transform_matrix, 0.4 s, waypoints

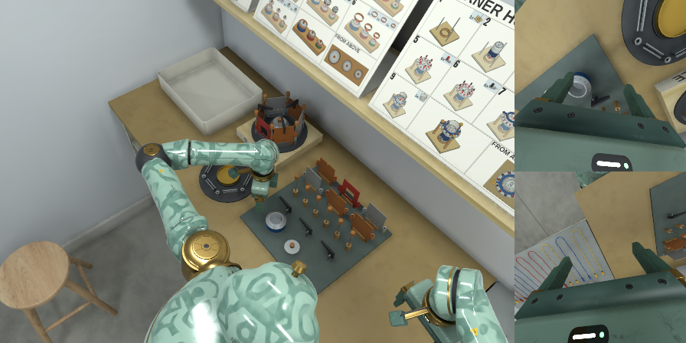R 402 -89 323, 0 0 -100, 0 100 0, 110. L 328 464 100, 0 1 -100, 59 81 1, 91. Base. Camera 21 -150 1169, 25 53 -81, 90 -45 -1
right matrix: -1.000 0.000 -0.004 0.402 0.000 1.000 -0.001 -0.089 0.004 -0.001 -1.000 0.323; gripper: 0.110
left matrix: -0.808 0.589 -0.003 0.328 0.589 0.808 0.012 0.464 0.009 0.008 -1.000 0.100; gripper: 0.091
base: 0.000 0.000 0.000

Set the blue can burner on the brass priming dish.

right matrix: -1.000 0.000 -0.004 0.402 0.000 1.000 0.000 -0.089 0.004 0.000 -1.000 0.323
left matrix: -0.825 0.565 -0.001 0.344 0.565 0.825 -0.001 0.402 0.001 -0.001 -1.000 0.087
